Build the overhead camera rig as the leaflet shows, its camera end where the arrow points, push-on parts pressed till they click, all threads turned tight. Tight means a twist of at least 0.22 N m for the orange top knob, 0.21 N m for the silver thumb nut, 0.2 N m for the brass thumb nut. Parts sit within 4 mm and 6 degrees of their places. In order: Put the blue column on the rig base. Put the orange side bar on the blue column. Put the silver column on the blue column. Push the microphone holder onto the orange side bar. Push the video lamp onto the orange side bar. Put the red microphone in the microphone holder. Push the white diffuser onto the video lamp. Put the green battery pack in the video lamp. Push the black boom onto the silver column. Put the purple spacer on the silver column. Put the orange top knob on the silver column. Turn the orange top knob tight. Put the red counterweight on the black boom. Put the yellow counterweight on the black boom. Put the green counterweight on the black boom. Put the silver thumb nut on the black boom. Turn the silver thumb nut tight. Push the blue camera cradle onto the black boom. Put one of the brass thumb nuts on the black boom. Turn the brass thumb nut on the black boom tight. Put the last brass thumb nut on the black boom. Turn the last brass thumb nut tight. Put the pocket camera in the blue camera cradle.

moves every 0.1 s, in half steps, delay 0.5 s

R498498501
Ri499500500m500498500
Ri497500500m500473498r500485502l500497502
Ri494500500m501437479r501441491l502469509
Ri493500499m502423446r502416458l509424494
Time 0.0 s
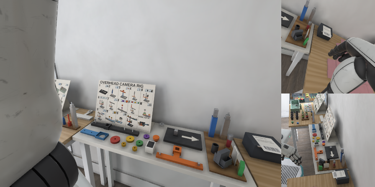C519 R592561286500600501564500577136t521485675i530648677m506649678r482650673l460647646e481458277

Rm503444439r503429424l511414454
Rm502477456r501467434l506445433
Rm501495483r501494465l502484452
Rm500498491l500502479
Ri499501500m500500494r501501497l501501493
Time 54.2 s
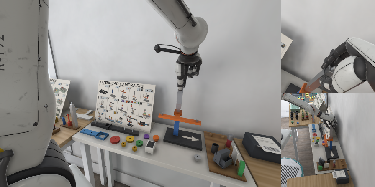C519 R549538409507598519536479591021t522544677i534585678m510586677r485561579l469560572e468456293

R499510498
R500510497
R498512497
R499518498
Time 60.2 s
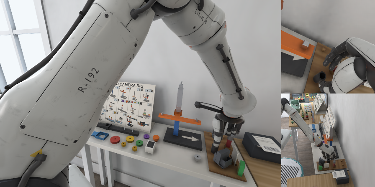C519 R590598379500600501556500583042t521535676i534599678m509598678r486557594l470555584e504472308

R500506500
hold
hold
R499496498
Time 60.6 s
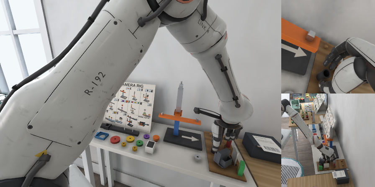C519 R590604379499600500556500583042t521535676i534599678m509598678r486557594l470555584e506474309

hold
hold
Rt500505500i499493499m500496500
hold
Rm500496500
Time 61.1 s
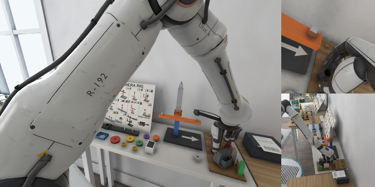C519 R591606379500600500556500583042t521535676i534599678m509598678r486557594l470555584e507475310

Rt500504500i500496500m500496500
Rm500496500
Rt500504500i500497500m500496500
Rt500504500i500496500m500496500
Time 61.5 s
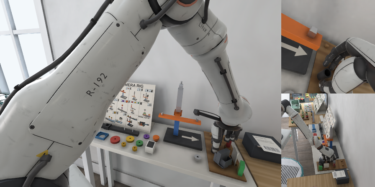C519 R591606379500600500556500583037t521537676i534595678m509596678r486557594l470555584e507475310

Rt500504500m500496500
Rt500499500i500501500m500496500
Rm500495500
Rt501506498i500497499m500498499r500500499
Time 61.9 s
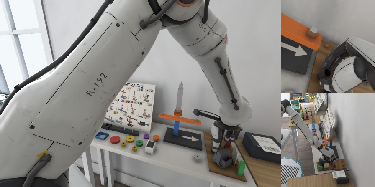C519 R591606379500600500556500583028t521541676i534590678m509591678r486557594l470555584e507475310

Rt502519495i499491498m500495497r500501496l500501497
Rt501520495i499491498m500495497r500500496l501500496
Rt501515496r500500496l501501496
R499494498t501517495i498491497m500492497r500500496l501501496
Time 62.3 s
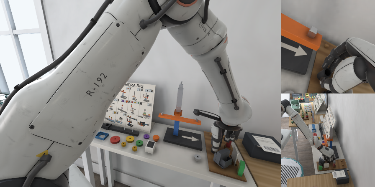C519 R591606379500600500556500583024t521543677i534588678m509587678r486557594l470555584e507475310

R499486498t501519494i498489497m500491496r500500496
R498470497r500501496l500501497
R495456497r500501496l500501497
R486438488500494500500t501520494m499491496r500501496l500501497
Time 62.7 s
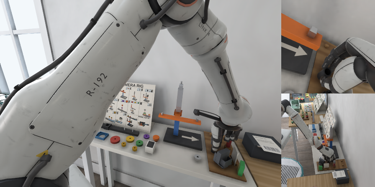C519 R591606379500600500556500583019t522546676i534588678m509586677r486557590l470556581e507475310

R469422476500488500500t502522493i498488496m499490496r499501496l500501497
R453414463500482500500t502523493m499489496r499501497l500501497
R443418456498480501500t502526491i497486495m500488495r499501497
R439424454498478501500t503528490i497485495m500487494r500502498
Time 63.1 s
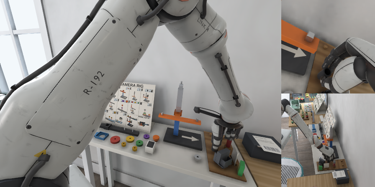C519 R590603379500600500556500583019t522546676i534587678m509586677r486557586l470557578e506474309

R437424455498476501500
R434430461498472504500r500502499
R429438472498468504500
R426450487498464504500
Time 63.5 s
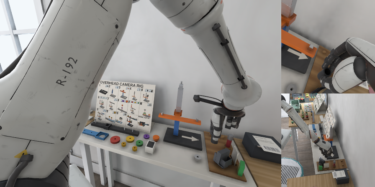C519 R583586373501600501548499588018t522547676i534587678m508586677r486559581l469559573e496466302

R428464498498462504500
R432476507498462504500
R434482516500462503500
R433484522500462503500
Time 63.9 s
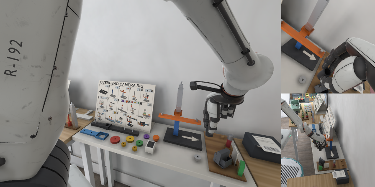C519 R569570365502600501530498595018t522547676i534587678m509586677r486560580l469559572e481458293

R436486525500464503500
R439488530500464503500
R441488539500462503500
R445488550500462503500
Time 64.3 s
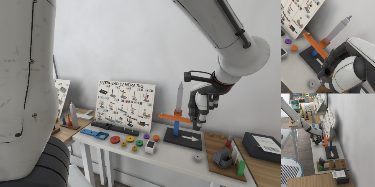C519 R556563365502600501507499600018t522547676i534587678m509586677r486561580l469559572e473456290

R449488565501464504500
R456490580502464503500
R463492592501466502500
R471496589501470502500
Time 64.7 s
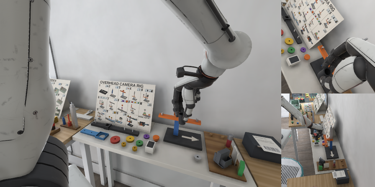C519 R541560371502600501476499597018t522547676i534587678m509586677r486561580l469559572e471456290

R477502574501476502500
R485508550503484500500
R493516523503492500500
R496514508
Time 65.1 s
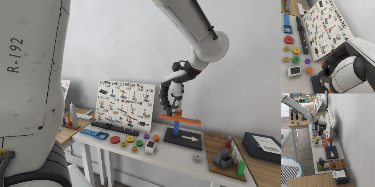C519 R531557386501600502451499587018t522547676i534587678m509586677r486561580l469559572e475457296

hold
hold
hold
hold
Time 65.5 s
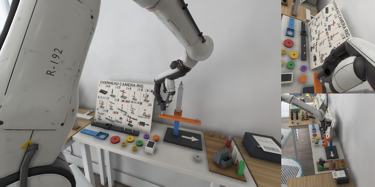C519 R527559401501600501438500578018t522547676i534587678m509586677r486561580l469559572e482461306

hold
R500498497
hold
R500498497
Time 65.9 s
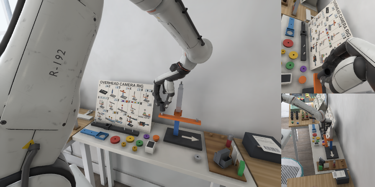C519 R527560401500600502438499578018t522547676i534587678m509586677r486561580l469559572e483462308

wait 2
R500500497500500503500
R502502499499500506500t502527490i497484494m499488495
R504502499501500507500
R504502499499500508500
R503506498498500507500
R502508499
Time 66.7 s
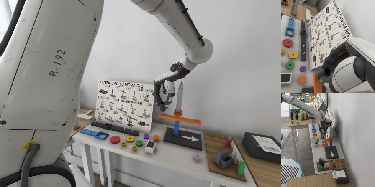C519 R527560401500600502438498578018t522547676i534587678m509586677r486561580l469559572e483462308

R499508498
R499510498
R499510498
R500510497
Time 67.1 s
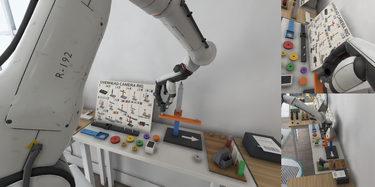C519 R527561401495600502438496578018t521547676i534587678m508586677r486561580l469559572e485464309

R500508497
R500510497
R499514498
R500516497
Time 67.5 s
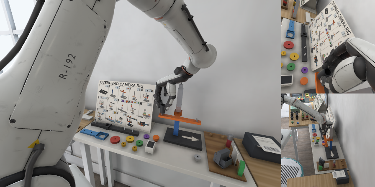C519 R527563401494600501438495578018t521547676i534587678m508586677r486561580l469559572e487464310

R500516497
R500516497
R500516497
R500522497500500500500
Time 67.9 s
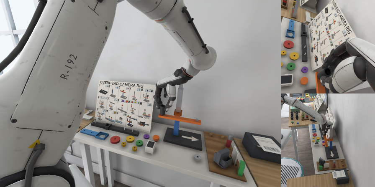C519 R528565402494600501438495578018t521547676i534587678m508586677r486561580l469559572e487465311

R500524497
R500528497t503528490i498486495
R500524497
R502498499500500500500
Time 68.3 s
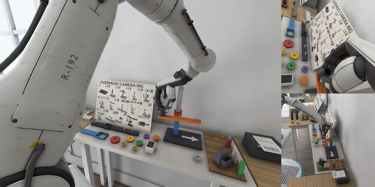C519 R528567402494600501438495578018t521547676i534587678m508586677r486561580l469559572e488465311

hold
hold
hold
hold
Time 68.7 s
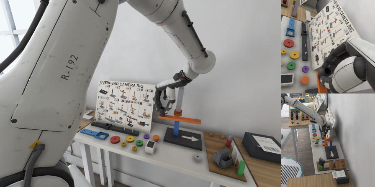C519 R527568401494600502438495578017t522547675i534587678m508585677r486561580l469559572e488465312

hold
R502502499t501518494i498490497m500492496
R502504499t500504499i499498499m500498499
R500502497t500499500i500501500m500501500
R500498497t500499500i500501500m500501500
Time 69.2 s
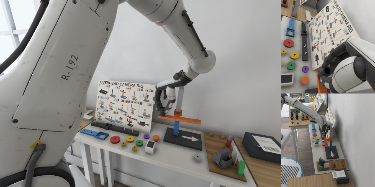C519 R527568402494600502438495578018t522548675i535588678m508585677r486561580l469559572e488465311

R502490499t500498500i500502500m500502500
R500482497t500498500i500502500m500502500
R498470494t499493500i499507500m500509500r500499502l500499502
R495462487t499491500r500496505l500499505
R490464465t499493501i499504500r500497508l500498504
R489472440m500502501r500499505l501498508
R515480425500504500500r500500503
R548490419499508498500r500500503l500501504
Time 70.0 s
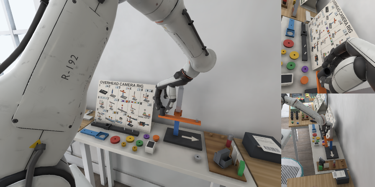C519 R528567402494600502438495578023t522545676i535591678m508588677r486561580l469559572e487465311

R575498424497510500500l500500503
R587500432496510498500r500500503
R589500438496512498500r500500503l501499501
R590500440496512498500r500500503l501499501
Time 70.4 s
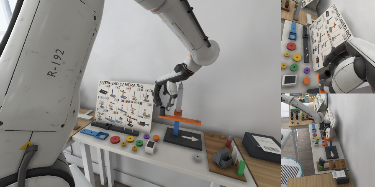C519 R526559395494600502438495578039t521536676i534597678m508596677r486557587l469557578e482461305

R590502440498512497500r500500503
R590508442498510497500
R590522450498510497500
R587538462498510497500
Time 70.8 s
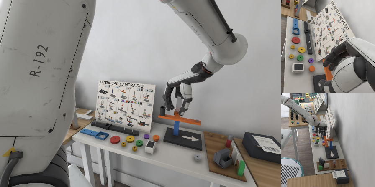C519 R540558379496600503444495582039t521536677i534597678m508597678r486557590l469556584e484460299

R581560474496510495500
R571576490498508494500
R561584500499508496500
R557586504499506496500
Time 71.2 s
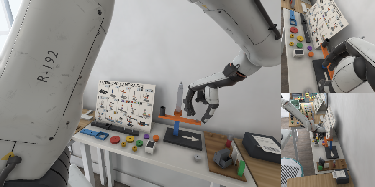C519 R557558368497600502450496587039t521536677i534597678m508597678r486557593l470555585e493463298

R545574503499504496500
R532558502502504496500
R520540502
R508528501
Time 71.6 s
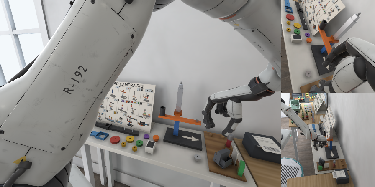C519 R577571360498600501457498590039t521536677i534597678m508597678r486557594l470555585e506471299

R501514502
hold
hold
hold
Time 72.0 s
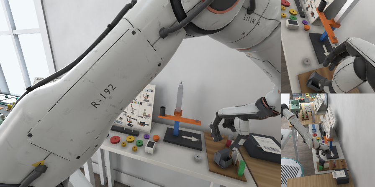C519 R587587361498600500460499592039t521536677i534597678m508597678r486557594l470555585e516480302

hold
hold
R497498500
hold
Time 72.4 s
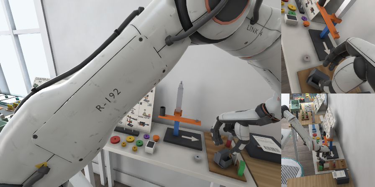C519 R588591361499600501461499592039t521536677i534597678m508597678r486557594l470555585e518482302

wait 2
R497512500t500504500i500496500m501496500
R497526500t501508499i499497500m500496499r500500499l500500499
R497530500t500502500i500499500m500498500r499500500l501500500
R499524498t500504499i499498500m500497499
R499516498t501512497i499493499m500493498r500501497l501501497
R499510498t500501500i500499500m500499500r501500500l501500500
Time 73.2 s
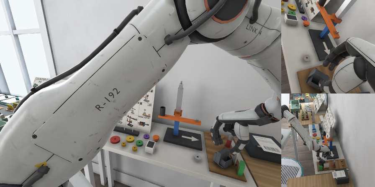C519 R588591361500600501461499592039t521536677i534597678m508597678r486557594l470555585e518482302

Rt500496501m500502501r500500501l500500501
Rt499492502i501503501
hold
hold
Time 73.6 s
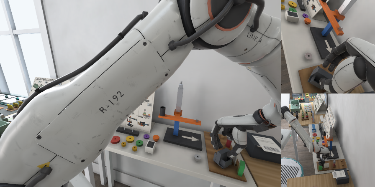C519 R588597362499600501461499592031t522541676i534594678m509593678r485557593l470555584e520484303

Rt500503500i500497500m500497500
Rt500506500i500494500m500495500
Ri500494500m500495500
Rt500504500i500494500m500495500
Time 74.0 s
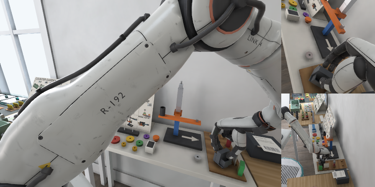C519 R588598361500600501461499592030t521541676i534593678m509592678r486557594l470556585e520484303

Rt500504500i500494500m500495500
Rt500504500i500494500m500495500
Rt500501500i500498500m500495500
Rt500506498i499496498m500498498r500500499l501500499
Rt501518494i498491496m500493496r500501496l501500497
